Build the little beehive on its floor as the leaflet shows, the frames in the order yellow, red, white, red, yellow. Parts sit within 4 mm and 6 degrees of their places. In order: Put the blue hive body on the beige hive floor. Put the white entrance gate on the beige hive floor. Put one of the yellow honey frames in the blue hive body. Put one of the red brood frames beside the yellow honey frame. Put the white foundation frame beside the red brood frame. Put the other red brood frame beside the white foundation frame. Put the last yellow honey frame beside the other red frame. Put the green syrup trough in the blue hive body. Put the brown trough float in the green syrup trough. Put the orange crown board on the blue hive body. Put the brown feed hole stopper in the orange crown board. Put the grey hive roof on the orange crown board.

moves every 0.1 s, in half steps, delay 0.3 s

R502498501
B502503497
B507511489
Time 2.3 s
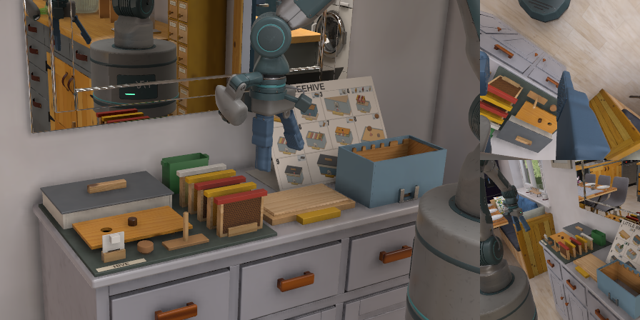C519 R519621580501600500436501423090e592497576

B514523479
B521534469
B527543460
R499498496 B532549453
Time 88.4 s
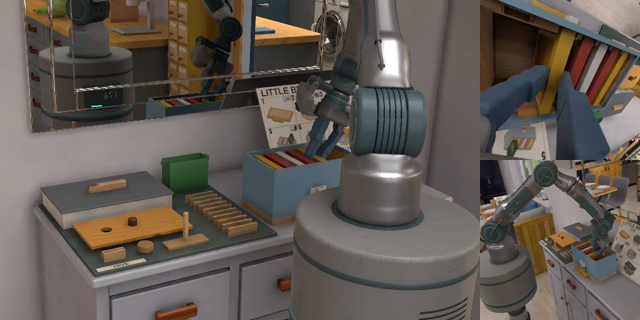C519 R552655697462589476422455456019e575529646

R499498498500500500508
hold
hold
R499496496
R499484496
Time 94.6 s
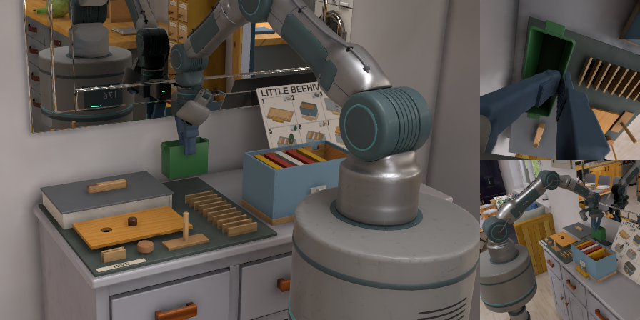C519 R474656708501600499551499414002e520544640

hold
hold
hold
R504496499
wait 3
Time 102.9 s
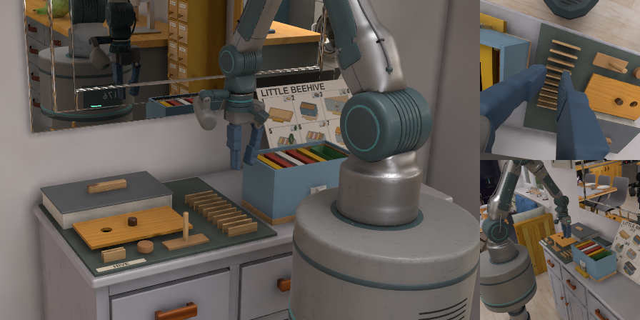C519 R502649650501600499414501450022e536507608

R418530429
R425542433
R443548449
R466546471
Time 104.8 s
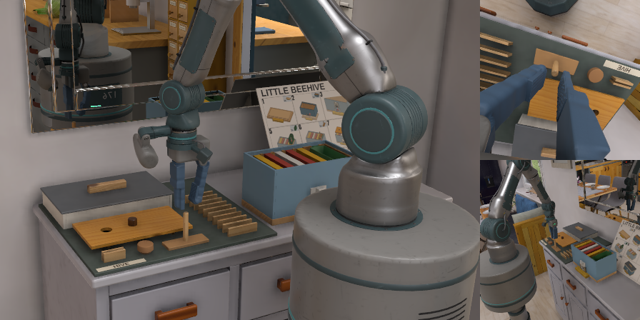C519 R476663628501600499414500449022e515516603

R502526501501500502500
R502538501
R504538499
R506528500
R506514500
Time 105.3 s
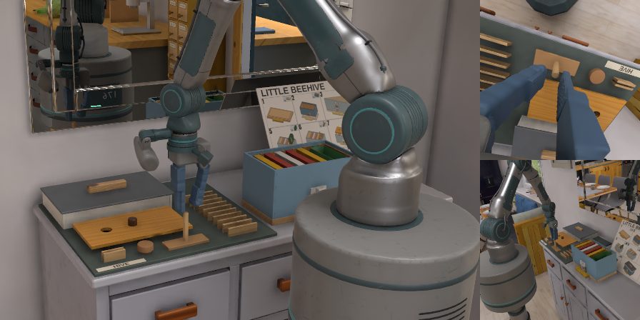C519 R476667628501600499414500449022e512519605

R506504500
hold
hold
R502498499500500500484
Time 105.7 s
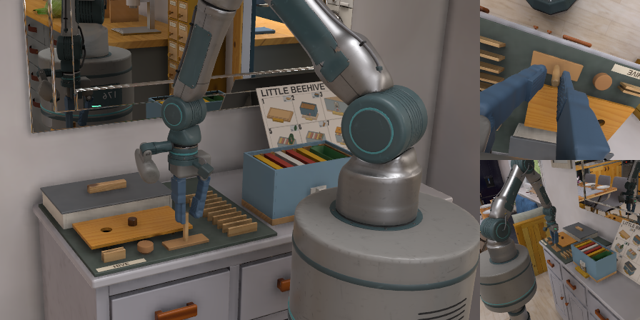C519 R476672628501600499414500449022e510522607

hold
hold
hold
hold
hold
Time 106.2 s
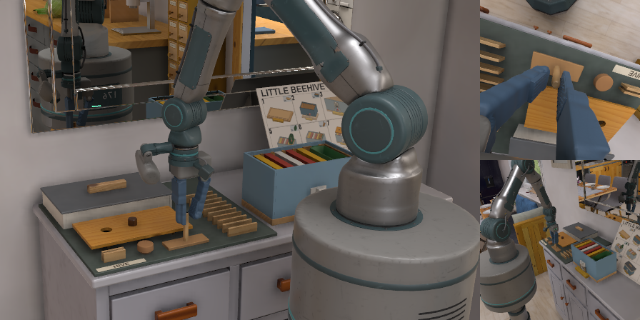C519 R476672628501600499414500449010e510522607

R502494499
R502478499
R504458499
R504448499
R502452501
R502472501
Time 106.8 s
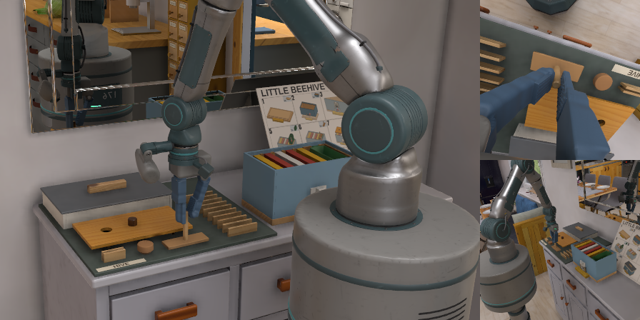C519 R476670628501600499414500449010e512519605

R502490499
hold
hold
R504474501
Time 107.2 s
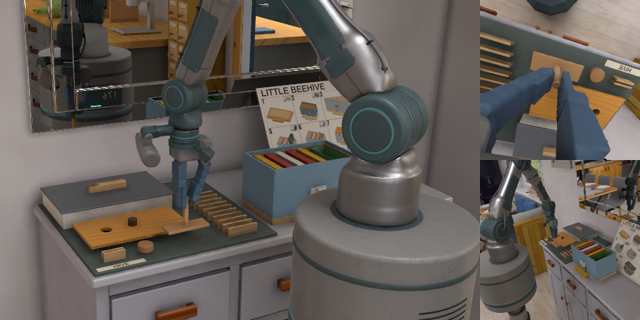C519 R477663628501600499414500449010e515515603

R510448505500496500500
R524422518500488500500
R541412531500482500500
R558416547500474500500
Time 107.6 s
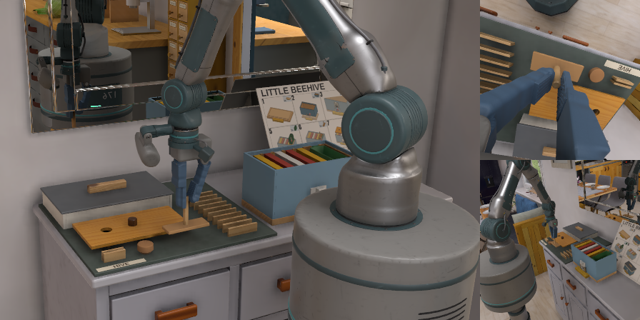C519 R477658629501600499415500448010e518513601

R572432558499466498500
R580450563499462498500
R582462565499460498500
R585472566501460498500
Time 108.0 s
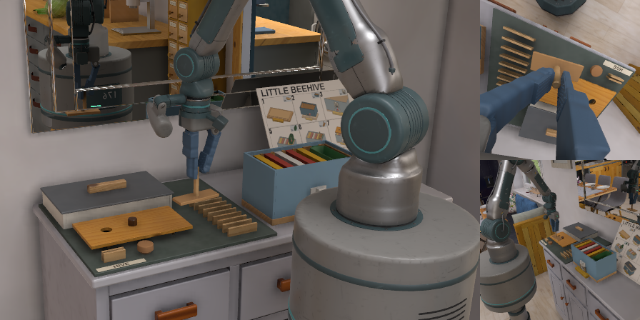C519 R485643636500600499423499436010e533504599

R585478566501460498500
R585484566501460498500
R583490567501460498500
R583494567501460498500
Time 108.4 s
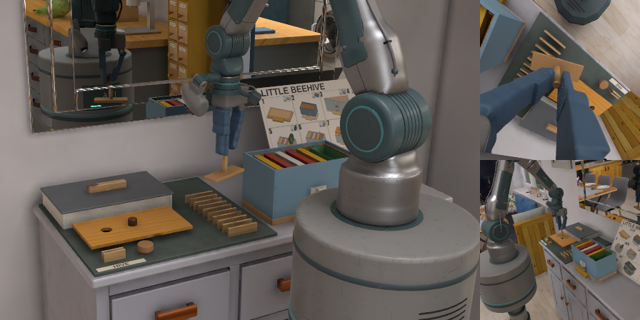C519 R502636649500600498444499417010e543501602

R583496567499460498500
R585498566500460500500
R584500569502460499500
R583500567501460498500
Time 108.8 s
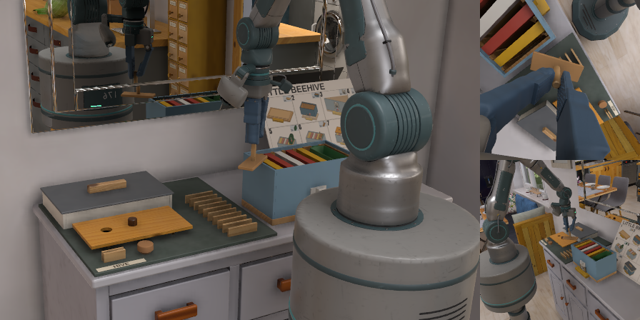C519 R521634665501600498474498404010e551501607

R583500567501460498500
R583500567501460498500
R583502567501460498500
R583502567501460498500
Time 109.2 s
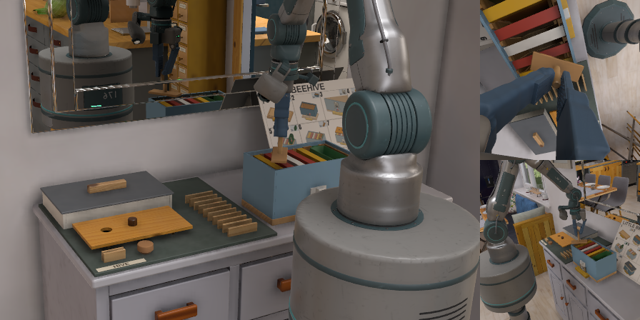C519 R536634677500600498499498400010e557504615

R582504565502460499500
R580506563502462499500
R575510561501464498500
R556514546501472498500
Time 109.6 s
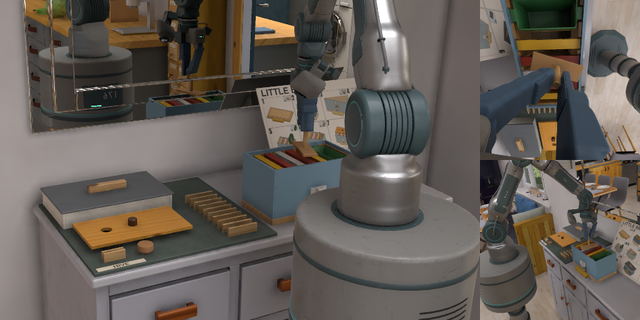C519 R553634691501600498527498404010e564508623

R536516529501482498500
R516510510
R504502501502498499500
hold
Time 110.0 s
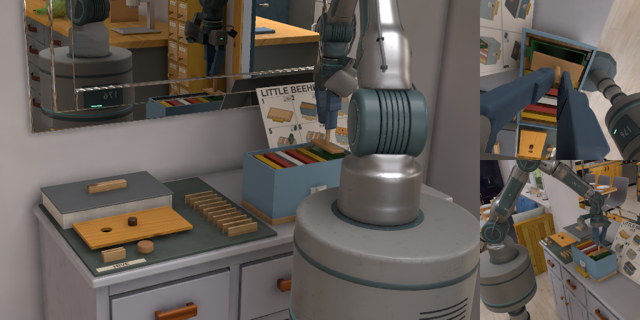C519 R566637703501600498549498413010e569513630

hold
hold
hold
R497498497
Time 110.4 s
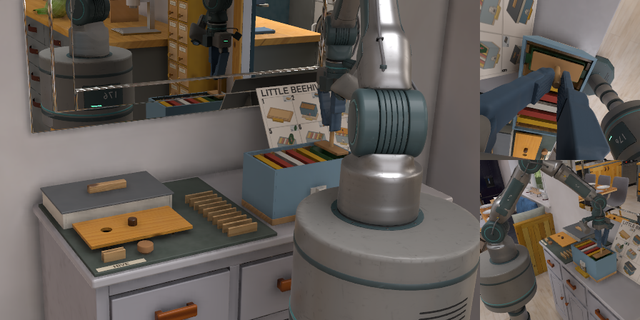C519 R568638704501600499550498414010e570514631

R494498495
hold
R499496496
hold
hold
